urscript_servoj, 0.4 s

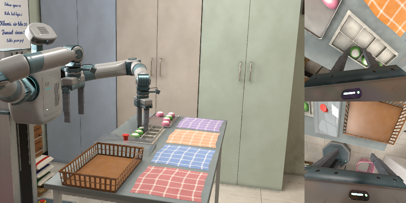R joints 131 66 -103 130 -62 98 -116, 403 -333 201, 0 0 -100, 0 -100 0, 128. L joints 99 30 -100 103 -83 83 -67, 592 118 34, 0 -1 -100, 66 -75 0, 62. Torso joints 557. Base. Camera 1005 -1646 569, -20 96 -21, 98 20 2
servoj([2.2844, 1.1515, -1.8052, 2.2718, -1.0822, 1.7084, -2.0213]) # right
rq_move(0) # right
servoj([1.7327, 0.5292, -1.7387, 1.7968, -1.4535, 1.4485, -1.1654]) # left
rq_move(131) # left
set_torso([0.557])
set_base([0.000, 0.000, 0.0000])

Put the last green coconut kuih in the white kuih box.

servoj([1.7476, 0.5309, -1.7290, 1.7967, -1.4370, 1.4636, -1.1674]) # left
